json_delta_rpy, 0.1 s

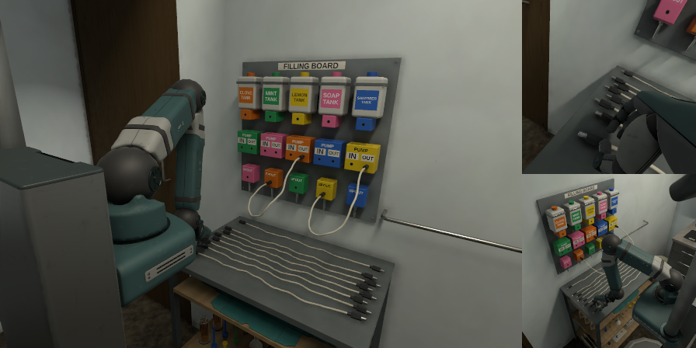R 417 196 25, 1 36 -93, 100 -1 1, 6, tips 18 32 107, 18 62 108, 6 43 74. Base. Camera -251 -489 591, 82 50 -28, 53 -85 3

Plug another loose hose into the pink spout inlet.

{"arm": {"position": {"x": 2.3, "y": -4.9, "z": -3.0}, "rotation": {"roll": 0.0, "pitch": 0.0, "yaw": -0.5}, "grip": 0.12}}
